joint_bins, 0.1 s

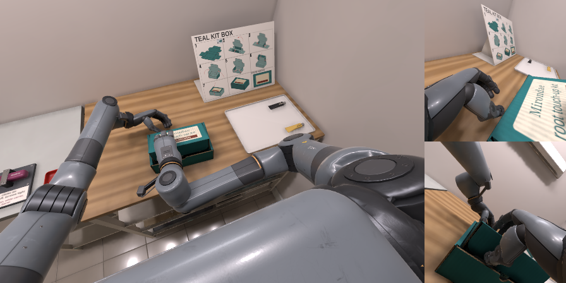R joints 34 31 -85 111 -32 -91 99, 474 16 960, 51 -4 -86, 86 -6 51, 50, tips 17 13 124, 27 80 124, 6 80 125, -15 77 121. L joints 45 14 -23 48 88 -68 -18, 615 -5 904, -50 -58 -65, -76 65 0, 28, tips 17 -25 124, 26 -69 125, 6 -69 125, -15 -70 121. Torso joints 756. Base. Camera 115 -26 1497, 51 -20 -84, -36 -93 0

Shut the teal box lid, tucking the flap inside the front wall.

127 127 130 129 132 127 126 85 128 128 128 128 128 128 128 128 128 128 128 128 128 128 128 128 128 128 128 76 128 128 128 128 128 128 128 128 128 128 128 128 128 128 128 128
